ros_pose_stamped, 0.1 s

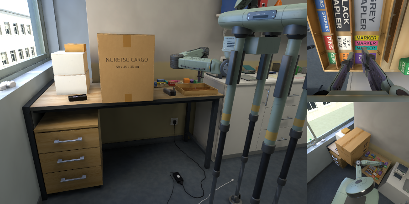R 644 -202 837, -1 -1 -100, 95 -31 -1, 20. Base. Camera -499 1004 1194, 80 -51 -33, -53 -85 2
pose: {position: {x: 0.6442, y: -0.2018, z: 0.8365}, orientation: {x: -0.809, y: -0.587, z: 0.007, w: 0.001}}
gripper: {position: 0.0200}
base: {forward: 0.0000, left: 0.0000, turn_left: 0.000}

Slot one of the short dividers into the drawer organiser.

pose: {position: {x: 0.6883, y: -0.1886, z: 0.8385}, orientation: {x: -0.807, y: -0.591, z: 0.003, w: -0.001}}
base: {forward: 0.0001, left: 0.0000, turn_left: 0.000}
